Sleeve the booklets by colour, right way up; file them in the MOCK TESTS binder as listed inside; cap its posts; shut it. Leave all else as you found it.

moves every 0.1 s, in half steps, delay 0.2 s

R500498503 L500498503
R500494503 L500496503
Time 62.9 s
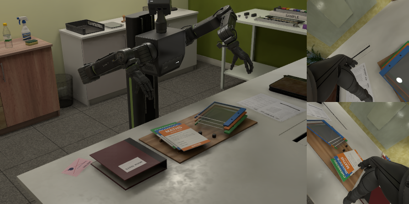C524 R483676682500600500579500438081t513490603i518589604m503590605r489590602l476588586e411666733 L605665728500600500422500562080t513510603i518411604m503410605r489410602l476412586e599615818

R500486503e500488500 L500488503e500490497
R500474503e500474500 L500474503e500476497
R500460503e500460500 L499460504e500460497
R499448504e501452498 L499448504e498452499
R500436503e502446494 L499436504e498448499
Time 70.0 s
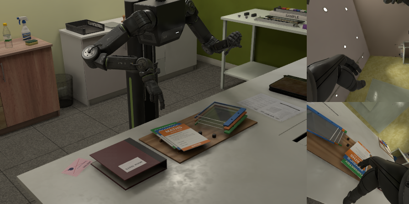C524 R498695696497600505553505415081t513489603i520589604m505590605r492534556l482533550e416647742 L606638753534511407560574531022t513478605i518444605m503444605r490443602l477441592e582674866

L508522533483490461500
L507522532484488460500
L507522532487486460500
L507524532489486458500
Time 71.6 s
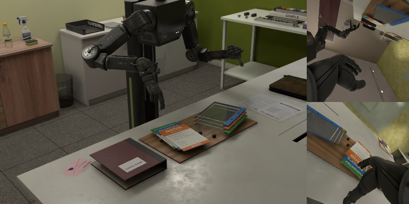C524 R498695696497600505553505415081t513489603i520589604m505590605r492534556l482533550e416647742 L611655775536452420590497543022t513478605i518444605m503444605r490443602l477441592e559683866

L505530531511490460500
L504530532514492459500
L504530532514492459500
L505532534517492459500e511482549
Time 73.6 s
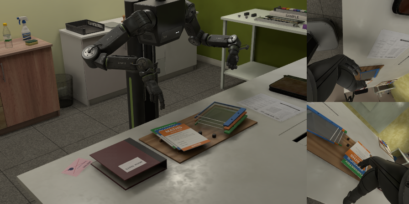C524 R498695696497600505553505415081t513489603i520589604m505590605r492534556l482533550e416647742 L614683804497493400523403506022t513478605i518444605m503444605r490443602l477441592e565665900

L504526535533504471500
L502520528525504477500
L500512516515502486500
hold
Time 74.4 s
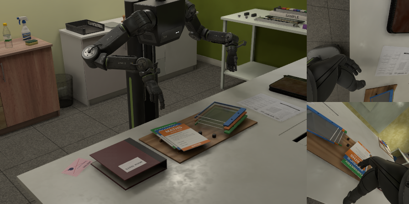C524 R498695697497600505553505415081t513489603i520589604m505590605r492534556l482533550e416647742 L615691812495521402499402479022t513478605i518444605m503444605r490443602l477441592e566659906

R498590499
R500584497
R501566496
R505548491
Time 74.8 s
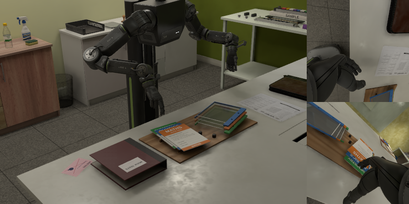C524 R497705696497600505553505415081t513489603i520589604m505590605r492534556l482533550e417650744 L615690812495521402499402479022t513478605i518444605m503444605r490443602l477441592e566659906

R509528484
R515514476e517508478
R518502470e518504470
R519500469e519504469
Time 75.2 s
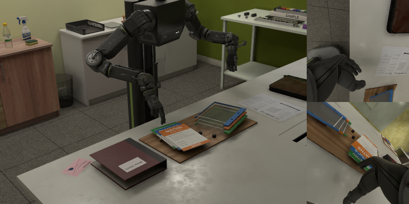C524 R498715695497600505553505415081t513489603i520589604m505590605r492534556l482533550e420655744 L615690812495521402499402479022t513478605i518444605m503444605r490443602l477441592e566659906

R520500467
R519500469m500503500
R513500479
hold
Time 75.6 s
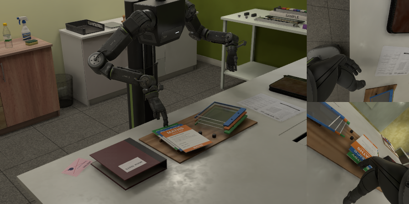C524 R502715689497600504553505415081t513489603i520589604m505588605r492534556l482533550e424655739 L615690812495521402499402479022t513478605i518444605m503444605r490443602l477441592e566659906

Rm500503499
R500500500m500504499
hold
Rm500504499
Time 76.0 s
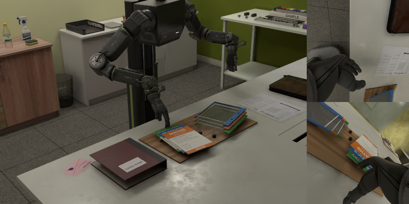C524 R503715687497600504553505415081t513489603i520589604m505588605r492534556l482533550e425656737 L615690812495521402499402479022t513478605i518444605m503444605r490443602l477441592e566659906

Rm500504499
R500496500
R497480503
R498462506
R505440497m500500501
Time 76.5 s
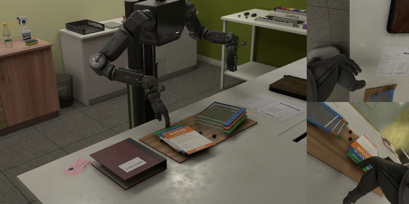C524 R503715687497600504553505415081t513489603i520589604m505591605r492534556l482533550e425656737 L615690812495521402499402479022t513478605i518444605m503444605r490443602l477441592e566659906

R520428480500498500500m500498501
R544436464502492501500
R566452457503488503500m500498500
R583468453505484504500
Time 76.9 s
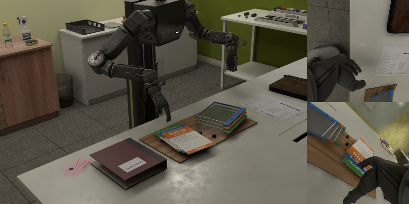C524 R505704685497600504554505416081t513489603i520589604m505591605r492534556l482533550e425653734 L615690812495521402499402479022t513478605i518444605m503444605r490443602l477441592e566659906

R591474450503482503500
R594478449503480503500
R590480454503482503500
R563486470502486501500
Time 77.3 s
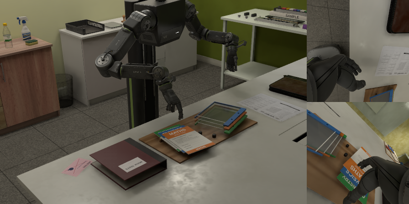C524 R520699676494600506561509421081t513489603i520589604m505590605r492534556l482533550e436652721 L615690812495521402499402479022t513478605i518444605m503444605r490443602l477441592e566659906

R532492485
hold
hold
hold
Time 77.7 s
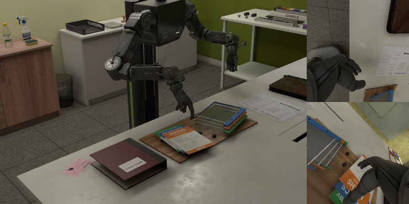C524 R530697671492599507567511426081t513489603i520589604m505590605r492534556l482533550e448654714 L615691812495521402499402479022t513478605i518444605m503444605r490443602l477441592e566659906

hold
hold
B504501496
B515504485
R502500501 B529507470
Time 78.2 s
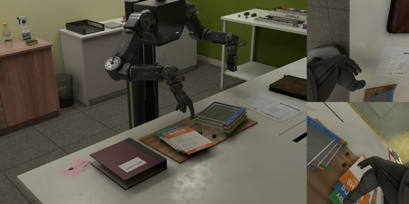C524 R530697671493599507567510426081t513489603i520589604m505590605r492534556l482533550e448654714 L615690812495521402499402479022t513478605i518444605m503444605r490443602l477441592e566659906

B541509459
R510504495502500501500 B546509454
B544509456
B536508465
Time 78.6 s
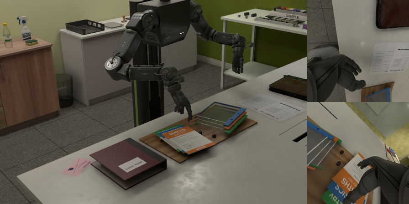C524 R527696664494600507561510421081t513489603i520589604m505590605r492534556l482533550e450654713 L624690798487521403497402479022t513478605i518444605m503444605r490443602l477441592e583659895

B522505478
hold
hold
hold
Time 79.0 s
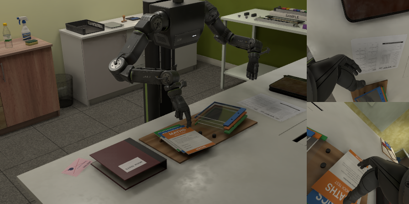C524 R526697653494599509552511415081t513489603i520589604m505590605r492534556l482533550e452654712 L636691776476521405495402479022t513478605i518444605m503444605r490443602l477441592e605659878

hold
hold
hold
hold
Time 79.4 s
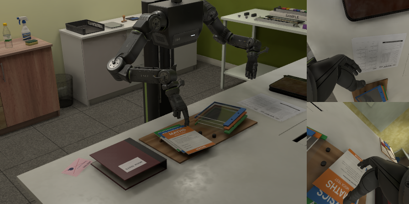C524 R524696654494599508552510415081t513489603i520589604m505590605r492534556l482533550e452654712 L634690777476521405495402480022t513478605i518444605m503444605r490443602l477441592e604659878

hold
hold
hold
hold
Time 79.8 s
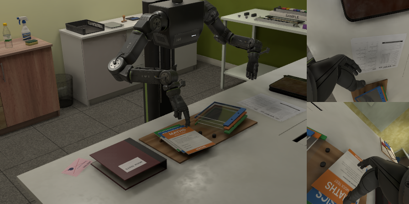C524 R525697654494599509552510415081t513489603i520589604m505590605r492534556l482533550e453654712 L635690776476521405495402480022t513478605i518444605m503444605r490443602l477441592e605659878

R484520515
R468540531
R455556540500498500500
R455556540
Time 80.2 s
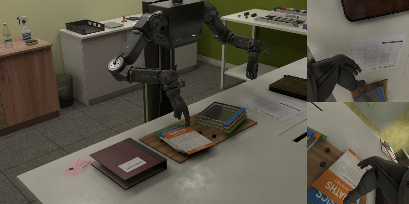C524 R525698654494599509552510415081t513489603i520589604m505590605r492534556l482533550e452654712 L635691776476521405495402480022t513478605i518444605m503444605r490443602l477441592e605659878

R465550531
R480540520
R491530511
R496522505
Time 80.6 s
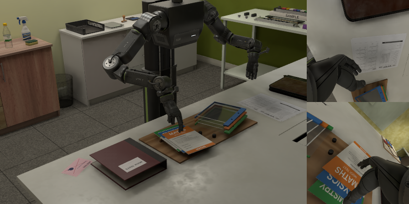C524 R517707661494599508553510416081t513489603i520589604m505590605r492534556l482533550e445654718 L635690777476521405495402480022t513478605i518444605m503444605r490443602l477441592e605659878

R497514503
R499506502
hold
hold
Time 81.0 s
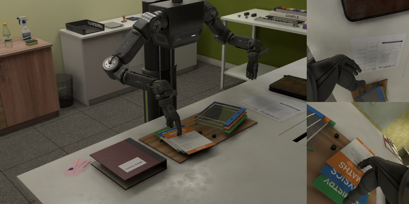C524 R516712662494599509553510416081t513489603i520589604m505590605r492534556l482533550e445655720 L635690776476521405495402480022t513478605i518444605m503444605r490443602l477441592e605659878

hold
R499502502
R499504502
hold
R499504502
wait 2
R508488488
R521474473
R539472446
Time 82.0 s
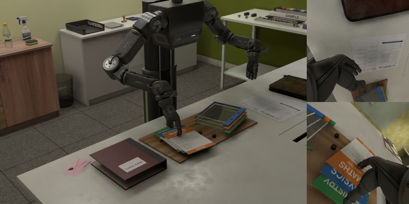C524 R516712662494600508553510416081t513489603i520589604m505590605r492534556l482533550e445655720 L635690777476521405495402480022t513478605i518444605m503444605r490443602l477441592e605659878

R556482427
R565492413
R569496409
R567498407
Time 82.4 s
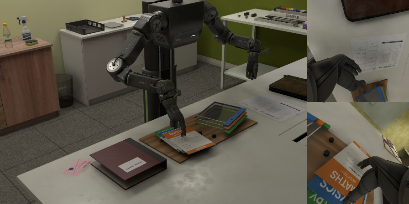C524 R522709654494599509553511416081t513489603i520589604m505590605r492534556l482533550e452657715 L635690776476521405495402480022t513478605i518444605m503444605r490443602l477441592e605659878

R566498409
R560500419
R551504433
R533518459
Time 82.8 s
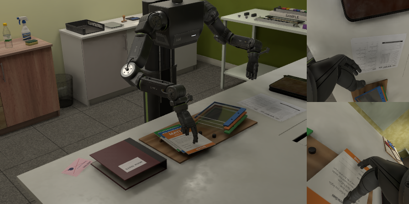C524 R535709635494599510553511416081t513489603i520589604m505590605r492534556l482533550e476659704 L635690776476521405495402480022t513478605i518444605m503444605r490443602l477441592e605659878

R514528481
R503524497
R499512502
hold
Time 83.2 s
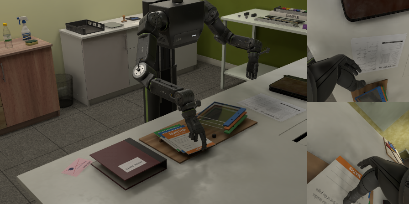C524 R541712628494599509553511416081t513489603i520589604m505590605r492534556l482533550e484658702 L635691776476521405495402480022t513478605i518444605m503444605r490443602l477441592e605659878

hold
R499500502
hold
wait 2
R497498503
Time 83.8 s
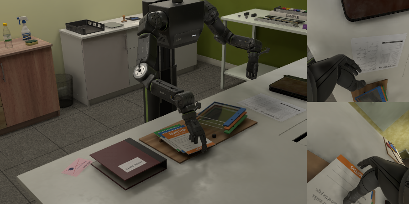C524 R541714628494599509553510416081t513489603i520589604m505590605r492534556l482533550e485658702 L635690776476521405495402480022t513478605i518444605m503444605r490443602l477441592e605659878

hold
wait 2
R491498513
R482498527
R476498537
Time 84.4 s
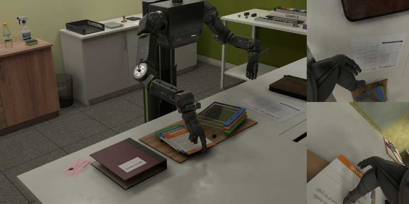C524 R540714629494599509553510416081t513489603i520589604m505590605r492534556l482533550e484659702 L635690776476521405495402480022t513478605i518444605m503444605r490443602l477441592e605659878

R474498539
R474498539
R476500540
R476500540
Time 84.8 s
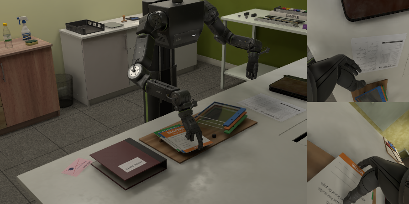C524 R537713634494599508553510416081t513489603i520589604m505590605r492534556l482533550e477660705 L635690777476521405495402480022t513478605i518444605m503444605r490443602l477441592e605659878

R476500540
R474500539
R476500537
R480500533m500498501
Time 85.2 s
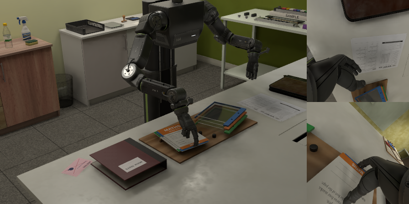C524 R533713641494600508553510416081t513489603i520589604m505591605r492534556l482533550e470661708 L635690776476521405495402480022t513478605i518444605m503444605r490443602l477441592e605659878

R486500525
R491500516m500497501
hold
R499498502
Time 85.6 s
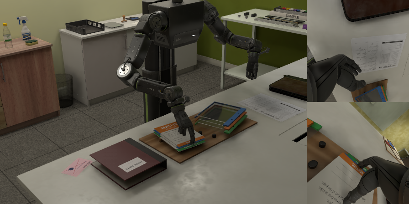C524 R529713646494600508553510416081t513489603i520590604m505591605r492534556l482533550e463661711 L635690777476521405495402480022t513478605i518444605m503444605r490443602l477441592e605659878

R500496500m500496500
R492494512
R482496527m500496500
R478498534m500499500
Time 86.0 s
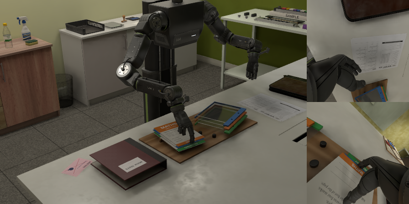C524 R529713647494599508553510416081t513489603i520589604m505589605r492534556l482533550e462661712 L635691776476521405495402480022t513478605i518444605m503444605r490443602l477441592e605659878

R481498528
R487498518m500500501
R496496507
R501478498
